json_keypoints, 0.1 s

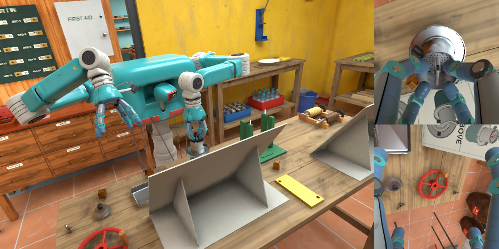R 474 -280 1094, 47 0 -88, 69 -62 37, 126, tips 0 -73 123, 72 0 123, 0 72 123, -72 0 123. L 440 2 954, -1 0 -100, -43 90 1, 26, tips 0 19 123, 20 0 123, 0 -20 123, -20 0 123. Base. Camera 1095 -339 1358, -82 38 -43, 47 88 -11
{"right": {"points": [418.1, -281.0, 1199.7, 423.6, -235.2, 1067.0, 525.1, -325.7, 1120.4], "thumb": [0.0, -72.6, 123.2], "index": [72.4, 0.0, 123.3], "middle": [0.0, 72.4, 123.3], "ring": [-72.4, 0.0, 123.3]}, "left": {"points": [440.7, 1.5, 1074.2, 429.9, 22.5, 954.3, 449.7, -18.7, 954.0], "thumb": [0.0, 19.3, 122.8], "index": [19.8, 0.0, 123.2], "middle": [0.0, -19.7, 123.0], "ring": [-19.5, 0.0, 122.9]}, "base": [0.0, 0.0, 0.000]}

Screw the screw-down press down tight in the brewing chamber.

{"right": {"points": [417.9, -280.9, 1199.7, 423.4, -235.2, 1067.0, 525.0, -325.6, 1120.5], "index": [72.3, 0.0, 123.3]}, "left": {"points": [439.8, 1.2, 1075.7, 421.5, 17.2, 955.9, 457.2, -13.2, 955.6], "thumb": [0.0, 19.8, 122.8], "index": [20.7, 0.0, 123.3], "middle": [0.0, -20.7, 123.1], "ring": [-20.4, 0.0, 122.9]}}
